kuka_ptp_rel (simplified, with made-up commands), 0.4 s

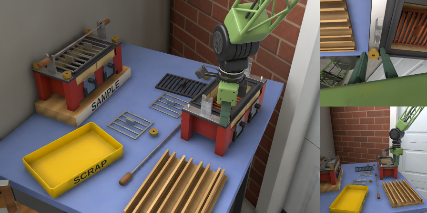R joints 4 33 112 0 36 121, 772 -47 127, 0 0 -100, 82 -57 0, 33. Torso joints 560. Base. Camera 65 416 797, 74 -29 -60, -35 -94 1

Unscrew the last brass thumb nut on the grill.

PTP_REL {A1 -0.10, A2 -0.04, A3 0.11, A4 -0.53, A5 -0.28, A6 36.17}
